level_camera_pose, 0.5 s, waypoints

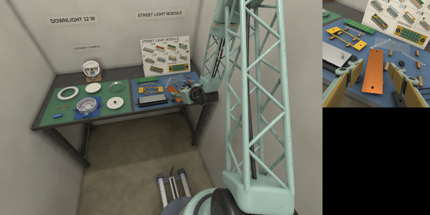R 124 685 769, -30 59 75, 88 -13 45, 76. Camera 755, 0 74 67, 100 0 0
R531671442470559575588487545076

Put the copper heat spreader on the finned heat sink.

R528680449471558576588485545076
